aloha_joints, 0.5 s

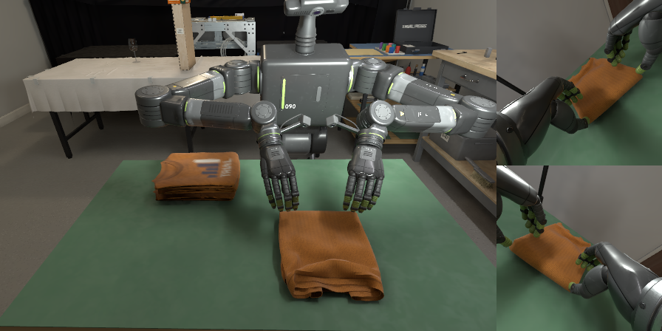R joints 97 44 -93 127 -145 71 -91, 506 -74 63, 23 18 -96, 96 13 25, 41, tips 15 19 125, 21 75 125, 4 75 125, -13 76 122, -28 77 110. L joints 86 44 -80 126 37 -70 71, 505 71 63, 21 -15 -97, -93 28 -24, 41, tips 15 -19 124, 21 -75 125, 4 -75 125, -13 -75 122, -27 -78 109. Torso joints 180. Base. Camera 1091 -147 510, -86 -4 -51, -3 100 -2
[1.507, 0.774, -1.402, 2.194, 0.652, -1.217, 1.231, 0.43, 0.015, -0.019, 0.124, 0.021, -0.075, 0.125, 0.004, -0.075, 0.125, -0.013, -0.075, 0.122, -0.027, -0.078, 0.109, 1.693, 0.760, -1.626, 2.219, -2.537, 1.237, -1.596, 0.43, 0.015, 0.019, 0.125, 0.021, 0.075, 0.125, 0.004, 0.075, 0.125, -0.013, 0.076, 0.122, -0.028, 0.077, 0.110, 0.180, 0.000, 0.000, 0.000]

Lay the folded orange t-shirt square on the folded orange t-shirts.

[1.489, 0.777, -1.408, 2.212, 0.624, -1.224, 1.245, 0.43, 0.015, -0.018, 0.124, 0.021, -0.075, 0.125, 0.004, -0.075, 0.125, -0.013, -0.075, 0.122, -0.027, -0.077, 0.109, 1.674, 0.762, -1.635, 2.238, -2.576, 1.245, -1.578, 0.43, 0.015, 0.019, 0.125, 0.021, 0.075, 0.125, 0.004, 0.075, 0.125, -0.013, 0.076, 0.122, -0.028, 0.077, 0.110, 0.180, 0.000, 0.000, 0.000]
